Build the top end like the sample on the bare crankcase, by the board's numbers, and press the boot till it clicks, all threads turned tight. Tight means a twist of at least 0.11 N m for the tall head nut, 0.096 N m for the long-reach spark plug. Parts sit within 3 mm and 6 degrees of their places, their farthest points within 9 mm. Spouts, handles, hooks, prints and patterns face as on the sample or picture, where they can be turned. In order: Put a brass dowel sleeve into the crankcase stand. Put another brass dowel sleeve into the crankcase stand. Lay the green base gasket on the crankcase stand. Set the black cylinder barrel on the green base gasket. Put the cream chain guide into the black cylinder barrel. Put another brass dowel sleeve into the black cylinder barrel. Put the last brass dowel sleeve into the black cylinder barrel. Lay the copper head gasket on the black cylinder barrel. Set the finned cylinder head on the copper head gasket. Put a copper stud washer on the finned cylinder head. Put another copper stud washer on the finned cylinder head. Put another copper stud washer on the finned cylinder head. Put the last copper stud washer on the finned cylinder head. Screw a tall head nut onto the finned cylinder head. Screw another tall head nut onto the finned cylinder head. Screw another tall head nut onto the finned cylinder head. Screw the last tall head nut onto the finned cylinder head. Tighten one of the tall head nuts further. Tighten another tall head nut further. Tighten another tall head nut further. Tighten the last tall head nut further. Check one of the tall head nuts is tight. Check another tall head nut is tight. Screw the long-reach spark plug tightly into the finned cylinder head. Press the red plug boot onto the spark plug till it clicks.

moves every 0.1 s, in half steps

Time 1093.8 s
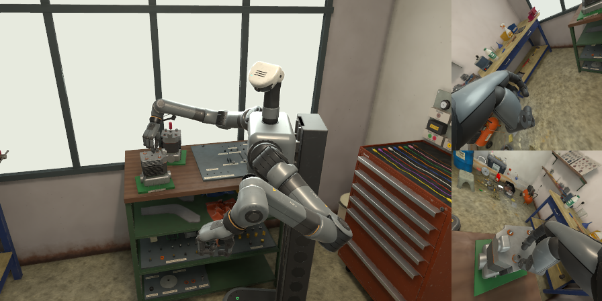C525 R410691655500600500463500407010t514527624i525564625m506544575r487540567e502656674 L496668435500600500597500475010t518472607i526435609m506456575r487460567e586667459

R549498500
R539500516t505504499
R509498529
R481500531
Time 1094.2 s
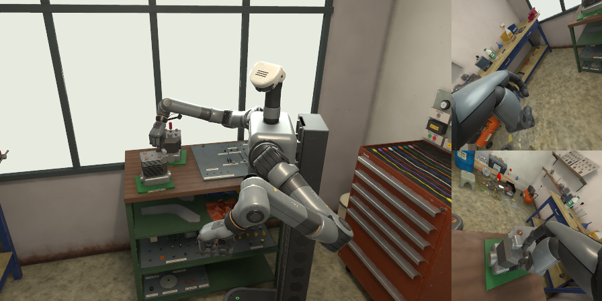C525 R416690658499600500463500407009t517529623i525564625m506544575r487540567e509656678 L496668435500600500597500475010t518472607i526435609m506456575r487460567e586667459

R460502518
R450502504
R463502502
Ri500496499
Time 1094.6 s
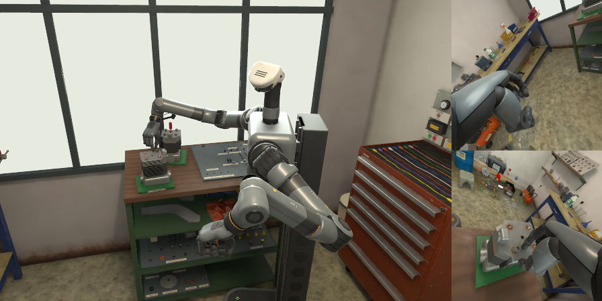C525 R408691660500600500463500407009t517529623i525564625m506544575r487540567e500655673 L496668435500600500597500475010t518472607i526435609m506456575r487460567e587667459

Ri500499500
Rt499499500
hold
R498500499
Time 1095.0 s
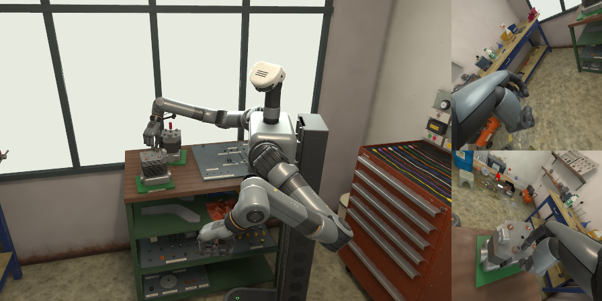C525 R408691660500600500463500407009t517528623i525564625m506544575r487540567e501655673 L496668435500600500597500475010t518472607i526435609m506456575r487460567e586667459

R496502492
R496500475
R509500467
R532498473
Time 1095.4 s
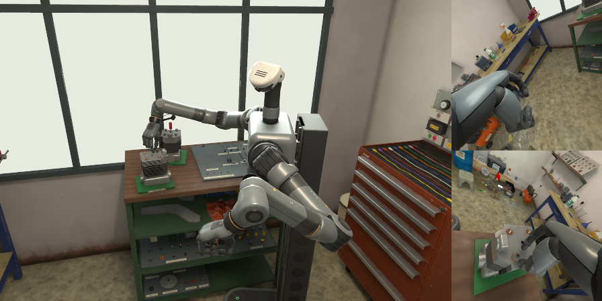C525 R409691655500600500463500407010t516528623i525564625m506544575r487540567e501656673 L496668435500600500597500475010t518472607i526435609m506456575r487460567e586667459

R546498490
R547500510t504502500
R530498523t505505500
R497498533
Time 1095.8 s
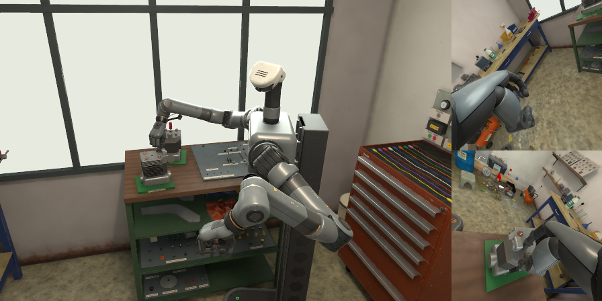C525 R417690658499600500463500407009t517528623i525564625m506544575r487540567e509657677 L497668435500600500597500475010t518472607i526435609m506456575r487460567e586667459

R468500527t500501500
R450504510
R451502494
R472502478
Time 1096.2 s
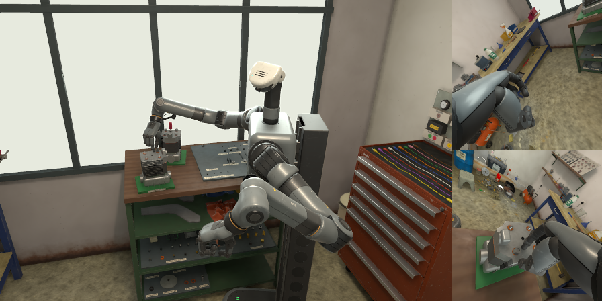C525 R408691658500600500463500407009t517529623i525564625m506544575r487540567e501655673 L496668435500600500597500475010t518472607i526435609m506456575r487460567e587667459

R504500470e509500505
R534498474
R548496489
R546498507
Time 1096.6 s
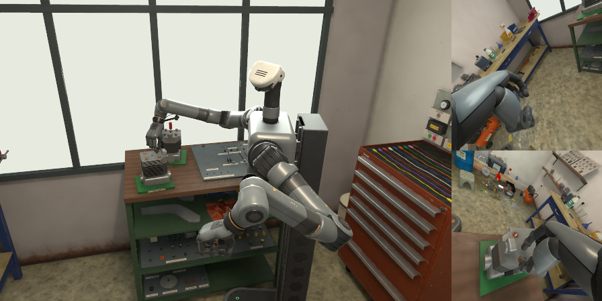C525 R413691655500600500463500407013t513525624i525564625m506544575r487540567e506656676 L496668435500600500597500475010t518472607i526435609m506456575r487460567e587667459

R526500522t505505500
R497500533t502502500
R469502528
R452502511t499500500
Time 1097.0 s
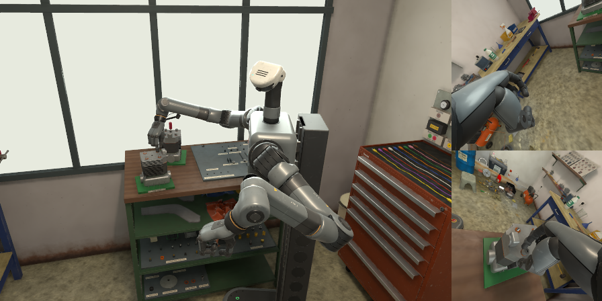C525 R413690660500600499463499407011t518529624i525569626m506544575r487540567e507656676 L497668435500600500597500475010t518472607i526435609m506456575r487460567e587667459

R451500494
R472502476
R502502469
R532498473
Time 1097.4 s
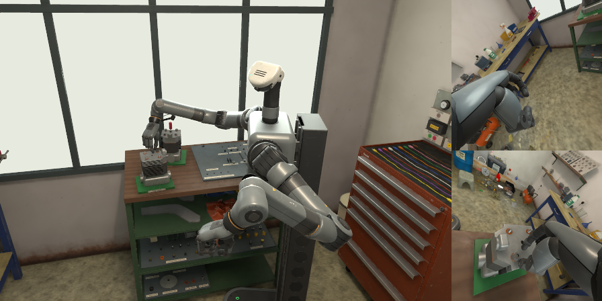C525 R409691655500600500463500407009t516529624i525564625m506544575r487540567e501656673 L496668435500600500597500475010t518472607i526435609m506456575r487460567e587667459

R548496489
R548498508t504501500
R528498522t506505500
R497500533t502502500
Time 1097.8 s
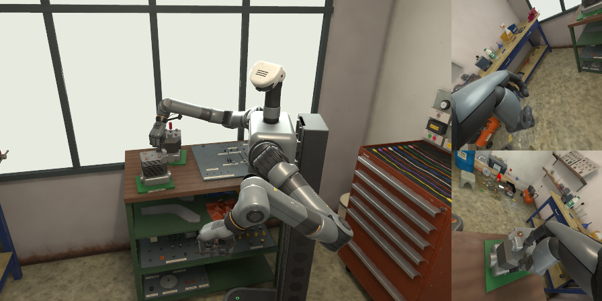C525 R416690658499600500463500407009t517528624i525564625m506544575r487540567e509657677 L497668435500600500597500475010t518472607i526435609m506456575r487460567e586667459

R469502528
R451502508
R451500494t499500500
R472502478
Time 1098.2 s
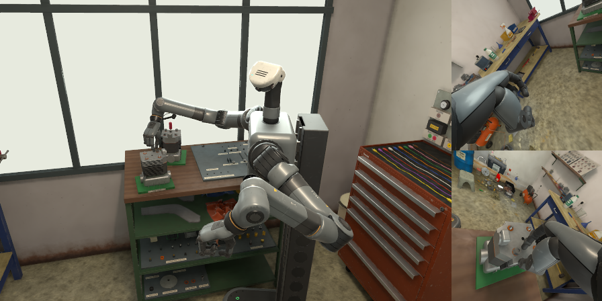C525 R408691658500600500463500407009t517529624i525564625m506544575r487540567e501655673 L496668435500600500597500475010t518472607i526435609m506456575r487460567e587667460

R502502469
R532498473
R548496489e549504530
R548498508t504501500
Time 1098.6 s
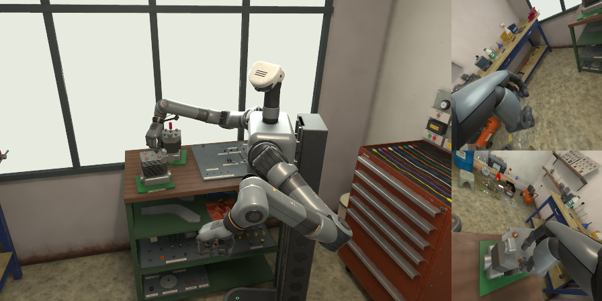C525 R413691655500600501463500407013t512525624i525564625m506544575r487540567e506657676 L496668435500600500597500475010t518472607i526435609m506456575r487460567e586667459

R528498522t506505499
R497500533t502502499
R470502526
R451502508
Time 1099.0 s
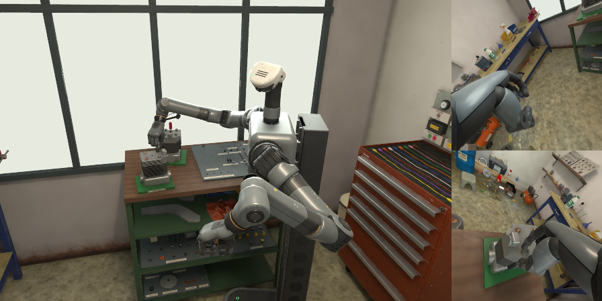C525 R413690660500600499463499407011t518529623i525568626m506544575r487540567e507656676 L497668435500600500597500475010t518472607i526435609m506456575r487460567e586667459

R451500494
R472502478
R504502470
R534498474
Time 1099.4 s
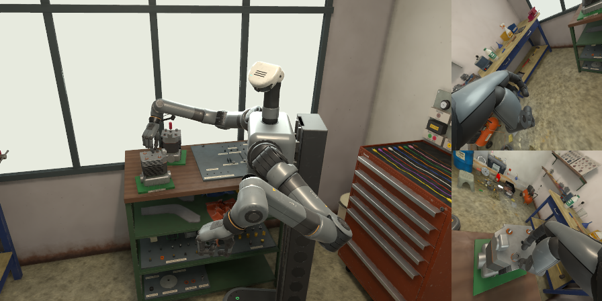C525 R409691655500600500463500407009t516528623i525564625m506544575r487540567e501656673 L496668435500600500597500475010t518472607i526435609m506456575r487460567e587667459

R546496490
R542498508
R521502513
R486504510
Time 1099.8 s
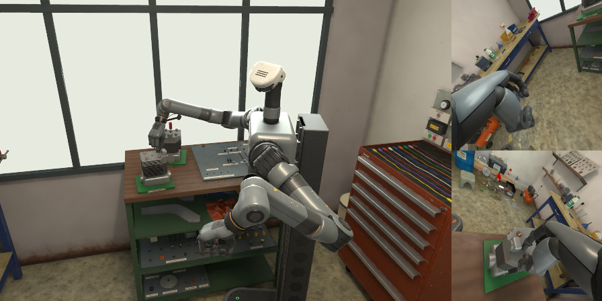C525 R415691657500600500463500407009t517528623i525564625m506544575r487540567e509657677 L497668435500600500597500475010t518472607i526435609m506456575r487460567e586667459

R473504504500484500500
R483504500501456498500
R496500499501438498500
R501498496500432500500
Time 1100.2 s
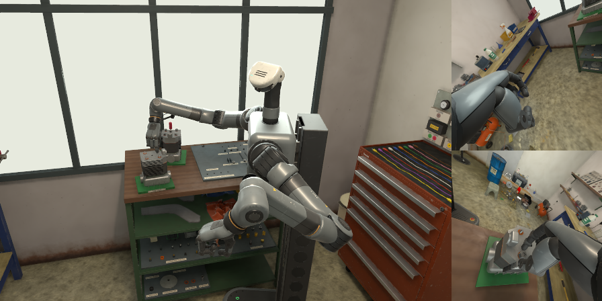C525 R412691657500600500496500400009t517528623i525564625m506544575r487540567e498654671 L496668435500600500597500475010t518472607i526435609m506456575r487460567e586667459

R503498497500432500500
R501500498501438498500
R501500498501452498500e459468467
R501500498500470500500
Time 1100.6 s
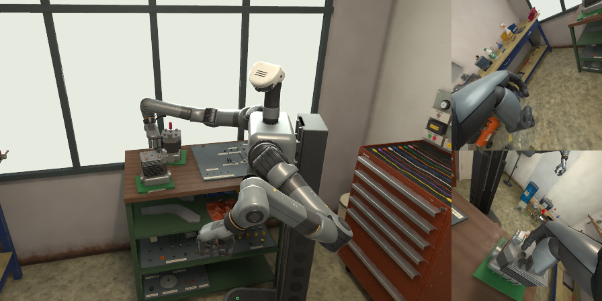C525 R412691656500600500536500407009t517528623i525564625m506544575r487540567e486649662 L496668435500600500597500475010t518472607i526435609m506456575r487460567e587667459

R502498501500486500500
hold
hold
hold
hold
